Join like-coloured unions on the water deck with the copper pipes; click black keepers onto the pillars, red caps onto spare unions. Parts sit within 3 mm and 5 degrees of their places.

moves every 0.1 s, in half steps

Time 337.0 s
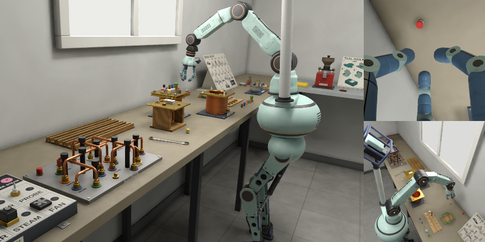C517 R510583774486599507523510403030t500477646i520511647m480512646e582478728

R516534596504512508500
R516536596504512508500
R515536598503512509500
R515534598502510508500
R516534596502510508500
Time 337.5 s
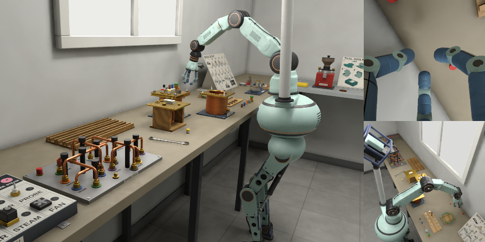C517 R515593803479597511511513401030t500477646i520511647m480512646e582488743

R514536595503512509500
R513532587503512509500
R513530577502510508500
R508526555
R504520529501504503500
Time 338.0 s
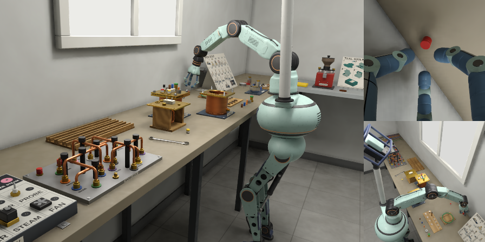C517 R518601823474596513502514401030t500477646i520511647m480512646e584502755

R500510510502502501500
hold
R500500500
hold
R500502500
R496514502
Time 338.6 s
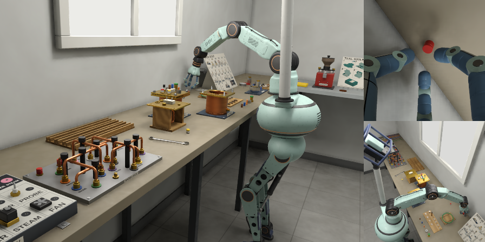C517 R518602824474596514501515401030t500477646i520511647m480512646e583503756

R492528504
R493534503
R496530502
R499524502
R500518500
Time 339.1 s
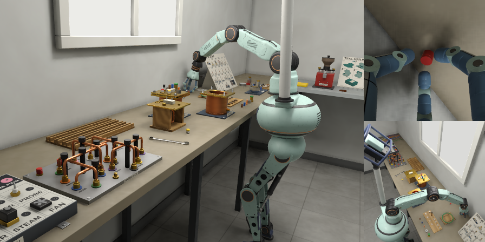C517 R517610825474596514501515401030t500477646i520511647m480512646e582509757

R501510498
hold
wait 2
Rt500505500i495498500m504498500
hold
Rt500505500i495498500m504497500
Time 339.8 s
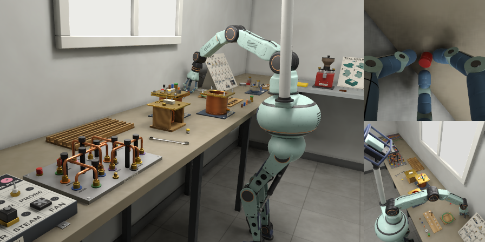C517 R517611825474596514501515401024t500481646i517510647m483510647e582509758

Rt500501499i498499499m502499499
Rt500505498i494496497m506496497
Rt500502500i497498499m502499499
R501502498498500496500t500504499i494497498m505497498
R508504496494500491500t500505498i493496497m506496497
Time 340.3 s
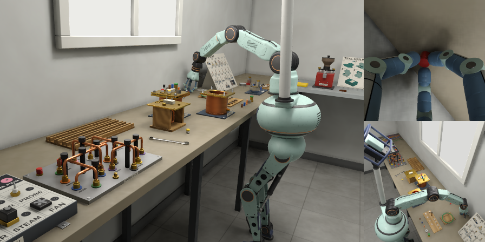C517 R517611825475596514501514401013t500485646i512507645m487507645e581510758

R515506493492500487500t500503499i496498498m504498499
R520504489490500483500t500503499
R524506487488500479500m504499499
R524508487489500478500
R522510489489500478500t500502499i499499499
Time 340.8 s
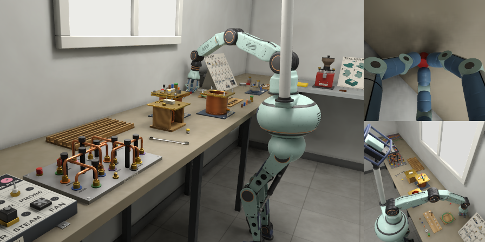C517 R522611822488599506503506400011t500486645i510506645m488507645e580514758

R520510489491500482500m503499499
R513510492492498487500t500501500i499499500m502499500
R506510495t500502499i497499499m502498499
Rt500503499i496498499m503497499
Ri496498498m502496499
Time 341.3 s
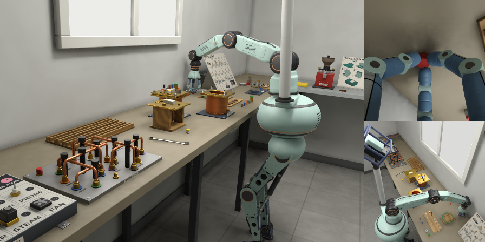C517 R525611820499600500504500400012t500485645i512506645m489508644e579518759

hold
Rt500502500i498499499m501498500
Rt500501500i501500500m501500500
Rt500498500i502501500m499501500
hold
hold
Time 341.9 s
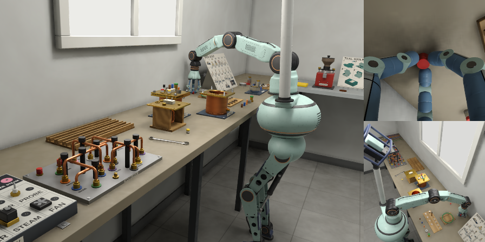C517 R525612820500600499504499400015t500483646i513507645m487509644e579519759

hold
hold
R501500503
R499500504
hold
Rt500501499m499500500
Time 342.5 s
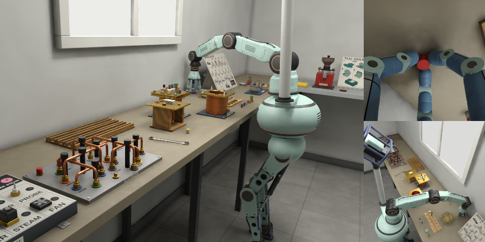C517 R525612821500600499504499400016t500483645i513507645m487509644e579520759

hold
hold
hold
Rm501500500
Rt500496502i498500502m500499502
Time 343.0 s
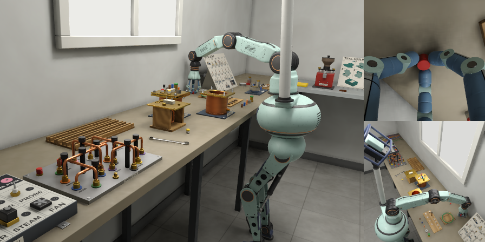C517 R525612821500600499504499400016t500483645i513507645m486509645e579520759

hold
Ri498499501m501498502
Rm503498501
Rt500504499i495497498m504498498
Rt500505500i499500500m502499500
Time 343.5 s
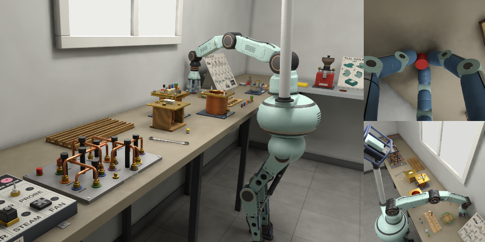C517 R525612820500600499504499400016t500480647i512507647m488507647e579520759

Rt500503500
Rt500502499i496497498m505497498
Rt500504497i491494495m510494495
Rm509494495
Rt500505497i493496496m507495496
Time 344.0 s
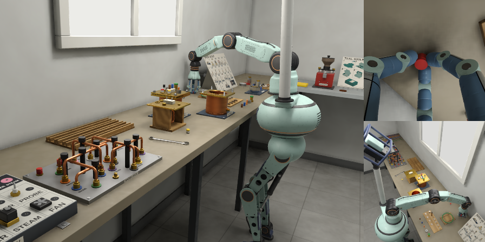C517 R525612820500600499504499400012t500481646i510505646m490506646e579520759

hold
hold
R500494500i494497497
R501484498
R500466493500502500500
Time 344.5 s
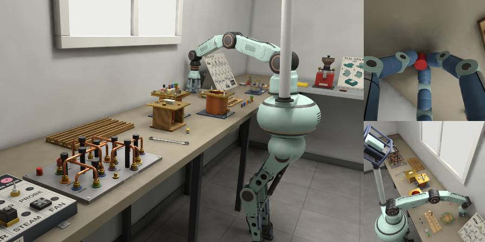C517 R525611820500600499504499400012t500481646i509505646m490506646e579518759

R498452482500504500500
R493454454500508500500
R491462428500514500500
R489464410501516498500
R488464402501518498500
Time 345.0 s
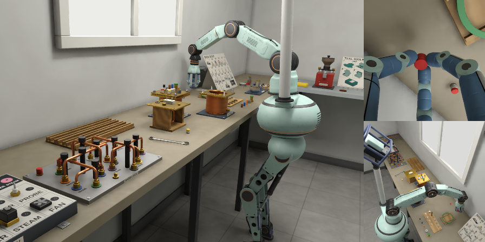C517 R524599806500600500494500400012t500481646i509505646m490506646e579500750

R486464398498518499500
R487462396498518499500
R487460399498518499500
R488460402500518500500
R487460399500518500500
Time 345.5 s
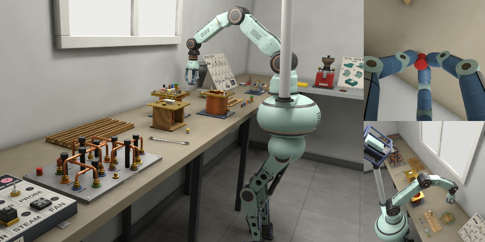C517 R520589778500600501477501403012t500481646i509505646m490506646e581482733

R486458400498518499500
R487458399497518501500
R489458400497518501500
R488458402498518499500i495496497m506495496
R487458403498518499500
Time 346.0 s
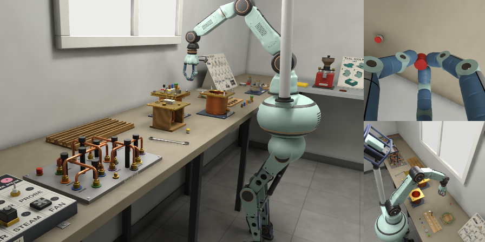C517 R517577750500600501460500408012t500481646i509505646m490506646e585471718

R486458400500518500500
R488458402500518500500
R488458402498518499500
R487460406498516499500
R489468424498512499500
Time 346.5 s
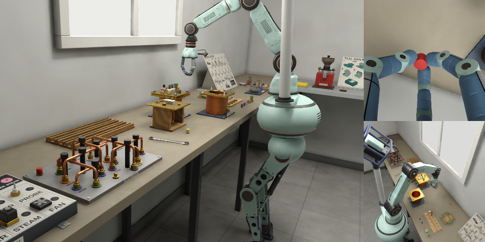C517 R513566723500600501445501416012t500481646i510505646m490506646e589465706

R492476445499510502500
R497490473
R500498493
R500500500498500499500
hold
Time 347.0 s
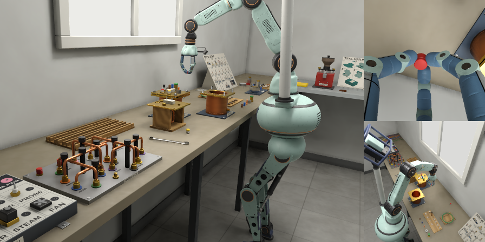C517 R512563715500600500442500419012t500481646i510505646m490506646e590464703

hold
hold
B500502500
B499504500
B499506500
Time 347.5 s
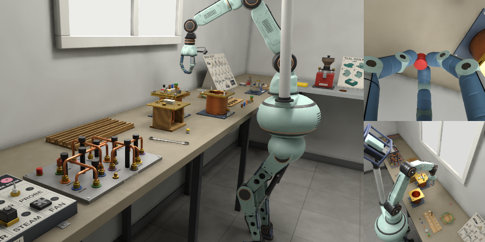C517 R512563714500600500442500419012t500481646i510505646m490506646e590464702

B498508500
B498511500
B498514500
B497516500
B496518500
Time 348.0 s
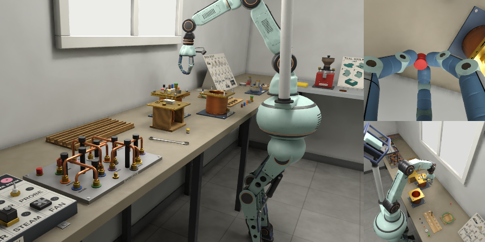C517 R510563708500600500442500419012t500481646i510505646m490506646e588464696

R500500500 B496520500
B496522500
B496524500
B495526500
Rt500506498m505495497 B495527501
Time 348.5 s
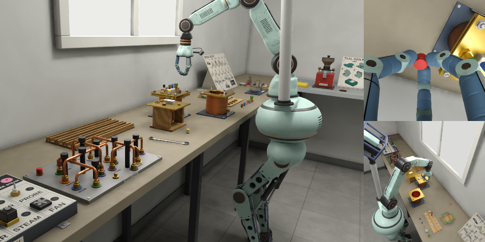C517 R505563695500600500442500419012t500481646i510505646m490506646e584464684

B494529501
B494531500
B494533500
B494534500
B493535500
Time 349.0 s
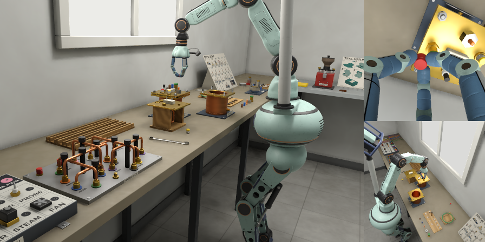C517 R500563678500600500442500419012t500481646i510505646m489505646e578464667

B493536500
B493537500
B493538500
B492539500
B492540501
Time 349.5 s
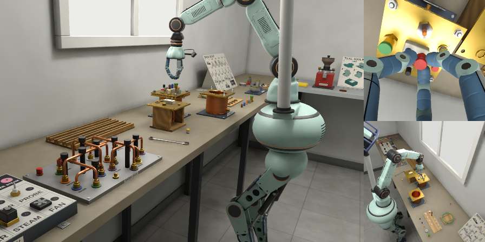C517 R494563657500600500442500419012t500481646i510505646m489505646e572464647

B493540501
B493539500
B492539500
B492540500
B493540500
